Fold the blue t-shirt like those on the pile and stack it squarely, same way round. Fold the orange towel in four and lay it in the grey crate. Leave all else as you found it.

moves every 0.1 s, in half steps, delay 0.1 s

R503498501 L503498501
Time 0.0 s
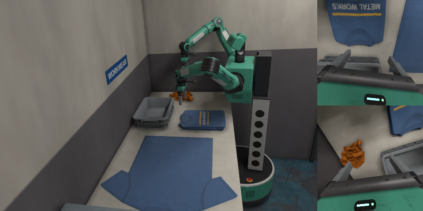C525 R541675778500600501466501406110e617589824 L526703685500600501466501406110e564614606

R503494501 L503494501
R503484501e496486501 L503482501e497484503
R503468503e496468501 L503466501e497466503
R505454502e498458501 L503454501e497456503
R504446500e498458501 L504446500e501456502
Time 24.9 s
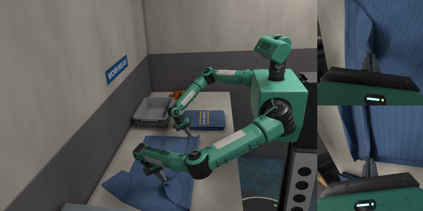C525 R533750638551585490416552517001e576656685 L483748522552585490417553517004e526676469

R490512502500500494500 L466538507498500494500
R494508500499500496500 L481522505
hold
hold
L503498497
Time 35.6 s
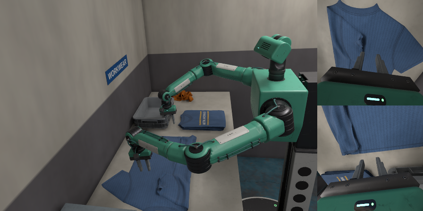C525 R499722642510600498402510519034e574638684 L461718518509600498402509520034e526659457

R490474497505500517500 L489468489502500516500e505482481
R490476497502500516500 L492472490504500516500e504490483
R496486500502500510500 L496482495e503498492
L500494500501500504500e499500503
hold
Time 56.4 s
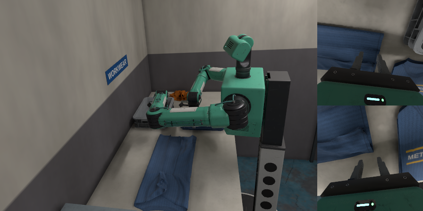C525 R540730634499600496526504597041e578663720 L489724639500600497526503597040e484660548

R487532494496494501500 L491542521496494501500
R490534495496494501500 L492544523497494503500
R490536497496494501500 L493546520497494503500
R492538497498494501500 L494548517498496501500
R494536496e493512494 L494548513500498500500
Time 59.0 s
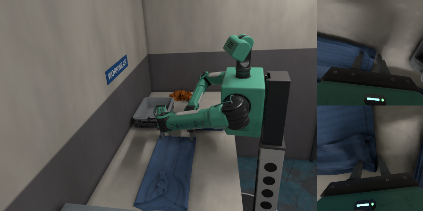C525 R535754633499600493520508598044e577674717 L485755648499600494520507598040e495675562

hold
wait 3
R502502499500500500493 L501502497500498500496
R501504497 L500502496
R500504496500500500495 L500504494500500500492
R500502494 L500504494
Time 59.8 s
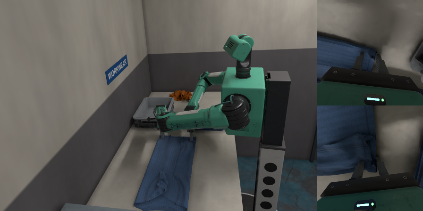C525 R535754633498600493519508598032e577674717 L485755648499600493519507598031e495675562

R500502494500500500494 L500504494502500499492
R499504492 L499504492
R502504493500500500494 L501504491500500500497
R502504493
R502504493502500499495 L499504492500500500494
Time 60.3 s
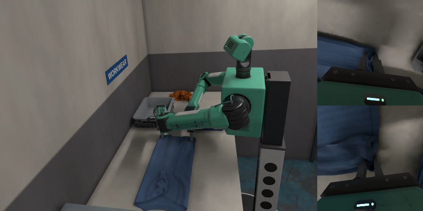C525 R535754632498600492520508598020e576675716 L485755647499600493519507598020e495675561

R502504493 L499504492
R502504493499500498494 L499504492502500499495
R501504491499500498500 L498504490
R499504492500500500496 L498506490500500500497
R499504492 L499504492
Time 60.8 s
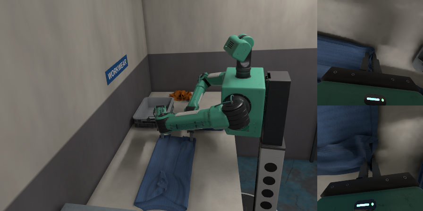C525 R534754630498600492519508598007e575676715 L485754646499600494520507598005e494675559

R502504493 L499504492
R502504493 L498504490
R501504491 L498504490
hold
L500504494
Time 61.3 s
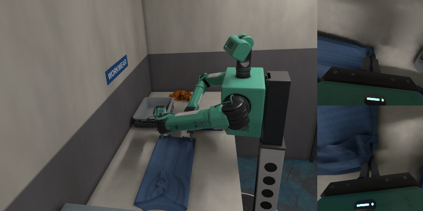C525 R534754629498600492520508598007e574676715 L485754645499600494520507598005e493675558

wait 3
L500506496
hold
hold
R500492489 L499492486
R498478479 L497476475
R496466474 L495466470
R496462474502500499500 L497462469
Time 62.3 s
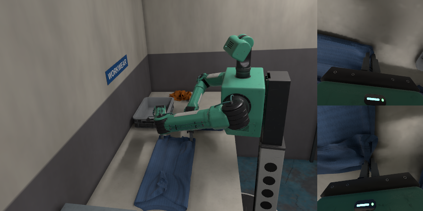C525 R533752626498600492519508598006e571676713 L484751642499600493520507598005e490673553

R498462473 L497460471
R497462471502500499500 L497460469502500499500
R495462470504500499500 L495460465504500499500
R493462466504500499500 L494458464504500500500
R494462464504500499500e455488473 L494458462504500500500
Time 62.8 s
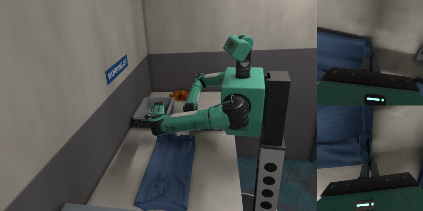C525 R532741619499600494520506598006e562674709 L482741633499600495520505598005e484668542

R496462463506500500500e452484470 L495460461504500499500e481478456
R495460461506500500500 L493458460504500499500e483476455
R495460459504500499500 L492458458504500499500e484480455
R492460458504500499500 L494458457504500499500
R492460458506500500500 L493458455506500498500
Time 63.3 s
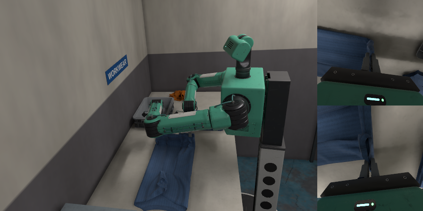C525 R530731609500600498520502598006e549670700 L480730623500600499520501598005e479662529

R494460457506500500500 L493458455506500498500
R494460457506500498500 L493456455504500499500
R494458457506500498500 L493456455504500500500
R494458457 L493458455504500500500
R494458457504500500500 L493458455504500499500
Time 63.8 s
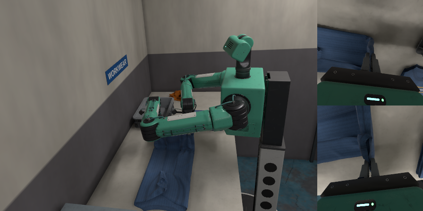C525 R528720597501600504520496598006e536666687 L478718611500600504520496598005e476657514

R492458458506500500500 L493456455504500499500
R493458460 L493454455504500499500
R493458460504500499500 L496454457504500499500e501476452
R495458461504500499500e469460454 L497456458504500499500e503476452
R495458461504500500500e469434454 L495456459504500499500
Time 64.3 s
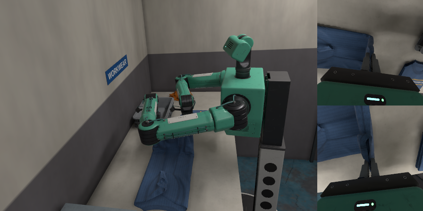C525 R526708586502600508520492598006e526658673 L475707599501600508520492598005e476651499

R495458461504500500500e474442454 L494458457504500499500
R494458462504500499500e479456457 L494458457504500499500
R494462462e482452460 L495460459504500499500
R494464462502500499500e485444456 L495462459504500500500
R494466464504500500500e486456454 L495466461
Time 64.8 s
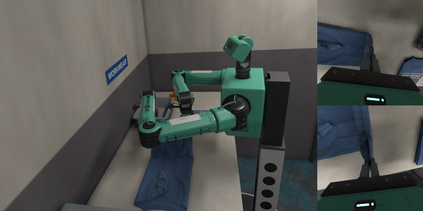C525 R523698575503599511520488597006e520642661 L473696587502599512520488597005e479647486

R496470463e489472455 L495468461502500499500
R496474463 L495474461
R494474464500500500500 L493476460502500499500
R494478464 L495476459
R496480463 L497478460
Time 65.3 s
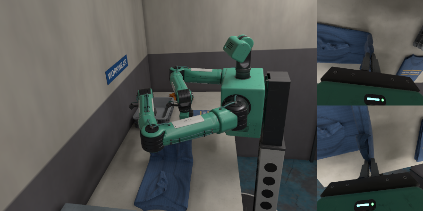C525 R521690565503599514520486597006e517636649 L470688576503599514520485597005e482645475

R495482465 L496482463
R495484470e497478471 L496486467
R497490482e499480481 L499490481
R502496495e500494494
hold
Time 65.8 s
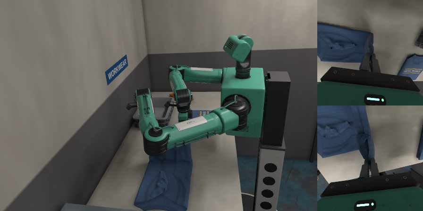C525 R520687557503599514520486597006e516632643 L469685567503599514520485597005e485644469

L501498504
hold
hold
hold
L503498503
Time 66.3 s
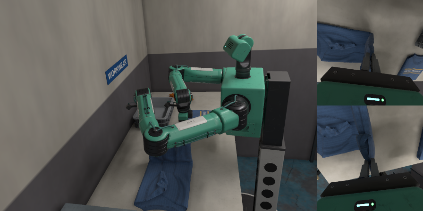C525 R520687557503599514520486597006e516633643 L469685567503599514520486597005e485644469

hold
hold
hold
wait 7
R503498503
R504498505 L504498505
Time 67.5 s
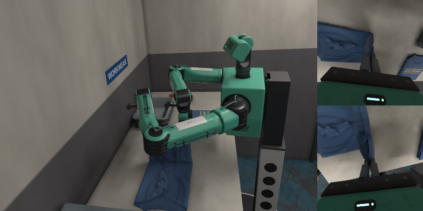C525 R520687557503599514520486597006e517633643 L469685568503599514520486597005e485644469

R504498509 L503498512 B499502502
R502498516500502500500 L504498520500502500500 B498504504
R501500519 L502498523 B498505506
R502500523500504500500 L502498527500502500500 B498506508
R501498530500504500500 L502498538500504500500 B497507510
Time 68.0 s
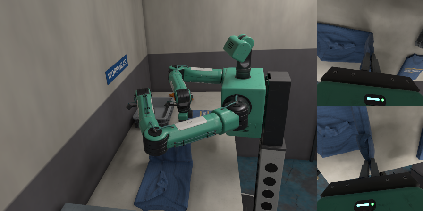C525 R520687557503599514519486597006e516633643 L469685568503599514519486597005e484644470

R501498536500504500500 L502498544500506500500 B496509511
R501498540502506499500 L502496549501506502500 B496510512
R502498542502506499500 L503496552501506502500e481496550 B496511513
R500498545500506500500 L503498557500504500500e484492551 B495512515
R501498551500506500500 L503498563500506500500 B494513516
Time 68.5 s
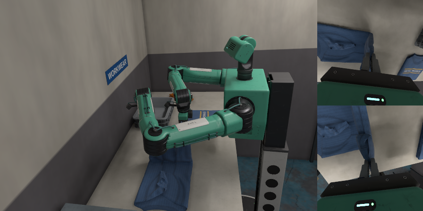C525 R520687558503599514520486597006e514633643 L469685569503599514520486597005e485643470

R501498553500506500500 L502498566500508500500 B494513517
R500498556501508502500 L503498568501506502500 B494514518
R499498558500508500500 L504498569501506502500 B494514518
R499498558500508500500 L502498572500508500500 B494515519
R501498558500508500500 L503498574500508500500 B494515519
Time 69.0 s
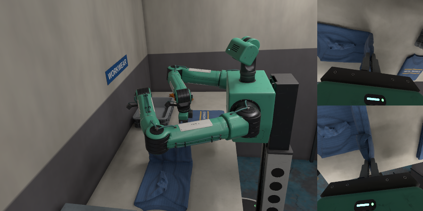C525 R520687558503599514520486597006e514633644 L469685569503599514520486597005e487643471

R501500558502508499500 L502498572500508500500e490494568 B493515519
R499498558502508499500 L502498570501508502500 B493515519
R501498558500506500500 L504496571501508502500 B494515519
R500498556500506500500 L504498569502506499500 B494515518
R500500554500508500500 L500500566502506499500 B494514518
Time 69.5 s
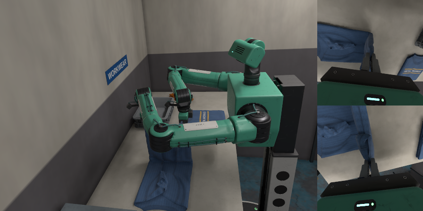C525 R520687558503599514519486597006e515634644 L470685570503599514520486597005e492642472

R501498551501508502500 L501498564501508502500 B494513517
R500498549501506502500 L502496561501506502500e500494560 B495513516
R501498547502506499500 L503498557501506502500e500492560 B495512515
R501498540502506499500 L502498549500506500500 B495511514
R499498537500504500500 L500498545500504500500 B496510513
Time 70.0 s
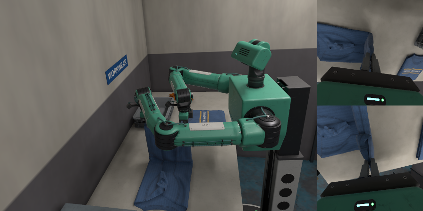C525 R520687559503599514520486597006e517635644 L470685570503599514520486597005e498641474

R500498532500504500500 L503498540501504502500 B497509511
R500498528500504500500 L502498533501504502500 B497508510
R502498523 L502498527 B497506508
R502498516500502500500 L502498521502502499500 B498505506
R503498512 L502498516 B498504504
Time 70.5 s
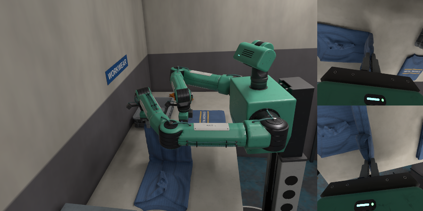C525 R520687559503599514519486597006e519635645 L470685570503599514520486597005e502641475

R500500506 L501498508500502500500 B499502503
hold
R502498499 L502498499
hold
hold
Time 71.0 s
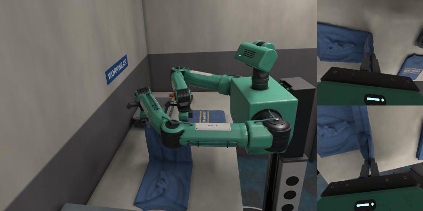C525 R520687559503599513519486597006e520636645 L469685570503599514520486597005e502641476

L503496497
hold
hold
hold
R500502485 L500502485
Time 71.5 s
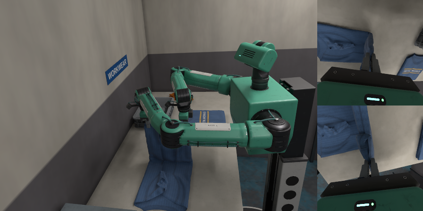C525 R520687559503599514519486597006e520636644 L469685570503599514520486597005e502641476

R497506471502500499500 L497506471502500499500
R494508464504500500500 L496508463
R494510464 L495510461503500501500
R497510465502500499500 L497512465503500501500
R498512467502500499500 L497512465504498499500
